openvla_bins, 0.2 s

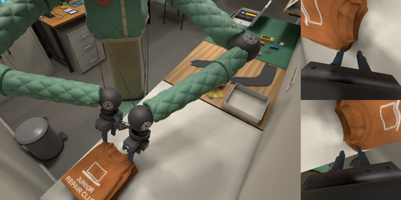R -182 159 755, -16 79 59, -57 42 -71, 39. L -65 225 700, -16 79 60, 56 -42 71, 39. Base. Camera 1586, 0 -64 -77

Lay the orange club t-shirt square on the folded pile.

130 120 123 128 128 128 109 131 121 122 128 128 128 109 128 128 128
